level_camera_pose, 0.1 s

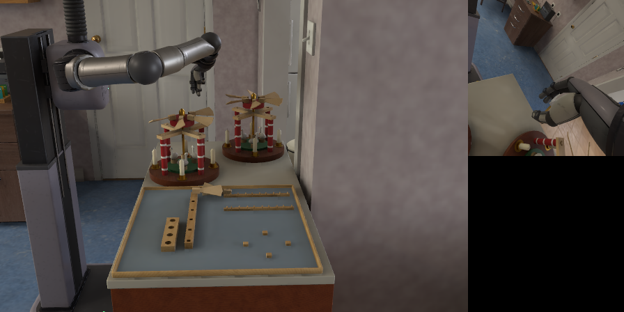R -131 372 1623, -5 100 0, -35 -1 94, 24, tips 12 21 105, 20 57 105, 6 58 105, -8 34 55. Base. Camera 598, 0 35 94, 100 1 0
R467593656495600500465499594024t500500500i500500500m500500500r500500500 B500500500

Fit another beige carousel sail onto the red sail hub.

R469591638495600500471499596024i500499500
